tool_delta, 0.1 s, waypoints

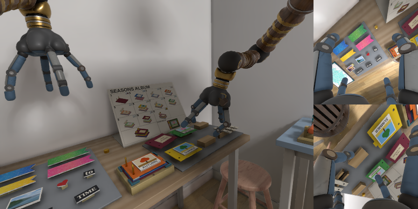R 195 234 620, -32 94 11, -55 -28 79, 98, tips 0 -59 179, 146 0 158, 0 59 179, -143 0 160. L -338 14 485, 0 100 6, 71 -4 70, 195, tips 0 110 179, 110 0 179, 0 -110 179, -110 0 179. Base. Camera 1125, -2 19 98, 100 8 0

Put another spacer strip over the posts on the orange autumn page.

R472499496505495500499t500500500i500500500m500500500r497500497 L501500500500500500500 B500500500
